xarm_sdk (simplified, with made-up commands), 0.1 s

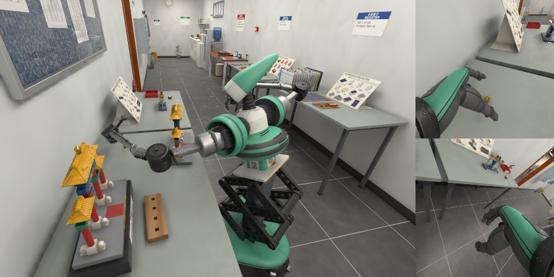R 423 -298 133, 0 0 -100, 100 9 0, 51, tips 15 14 124, 24 80 125, 7 80 125, -10 41 66, -21 39 59. L 680 428 57, 12 -55 -83, -99 -13 -6, 94, tips 15 7 124, 24 -100 126, 6 -105 125, -10 -41 66, -21 -39 59. Base. Camera -368 855 672, 57 -65 -50, -74 -67 3
right.set_servo_cartesian([422.5, -298.3, 132.8, 179.8, 0.1, 94.9])
right.set_gripper_position(455)
right.move_thumb(14.5, 13.5, 124.4)
right.move_index(23.7, 79.9, 125.3)
right.move_middle(6.9, 79.9, 125.1)
right.move_ring(-10.0, 40.6, 66.0)
right.move_little(-21.3, 39.0, 59.3)
left.set_servo_cartesian([680.2, 428.1, 57.0, -175.8, -33.7, -84.9])
left.set_gripper_position(835)
left.move_thumb(14.7, 6.9, 124.4)
left.move_index(23.5, -100.2, 126.1)
left.move_middle(6.4, -104.6, 125.5)
left.move_ring(-9.9, -40.6, 65.8)
left.move_little(-21.4, -39.2, 59.2)
base.move(0.0, 0.0, 0.0)

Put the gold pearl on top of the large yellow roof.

right.set_servo_cartesian([422.6, -298.5, 132.6, 179.8, 0.1, 95.0])
right.move_thumb(14.6, 13.4, 124.4)
right.move_index(23.7, 79.8, 125.3)
right.move_middle(6.9, 80.0, 125.0)
right.move_ring(-10.1, 40.6, 66.2)
right.move_little(-20.7, 38.8, 58.5)
left.set_servo_cartesian([679.9, 427.7, 58.3, -177.3, -24.4, -85.9])
left.set_gripper_position(807)
left.move_thumb(14.7, 3.9, 125.3)
left.move_index(23.6, -100.7, 125.9)
left.move_middle(6.4, -103.6, 125.5)
left.move_ring(-9.9, -39.6, 66.2)
left.move_little(-20.8, -39.1, 58.9)
